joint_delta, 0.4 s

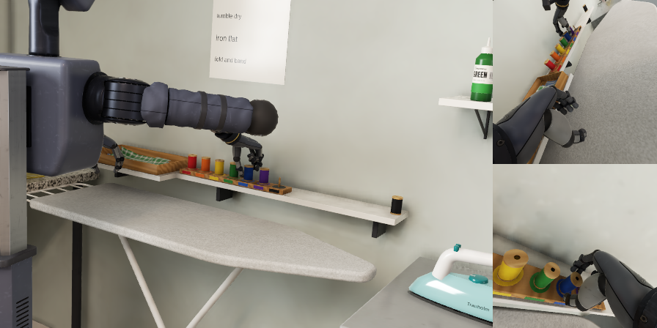R joints 82 54 -94 101 -148 73 -93, 638 -322 1024, 21 -12 -97, 87 -43 24, 44, tips 15 17 125, 24 76 126, 6 76 126, -10 40 66, -22 39 59. L joints 53 52 -61 109 77 -54 -12, 508 134 982, 5 -7 -100, -49 87 -9, 45, tips 15 -17 124, 21 -77 125, 4 -76 126, -13 -78 122, -28 -79 109. Torso joints 766. Base. Camera -1102 -988 1403, 92 35 -19, 37 -93 7

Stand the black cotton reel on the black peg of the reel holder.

R515503508508516513487499t500500500i500499500m500500500r500500500l501500500 L500500500500500500500501t500500500i500500500m500500500r500500500l500500500 B500500500
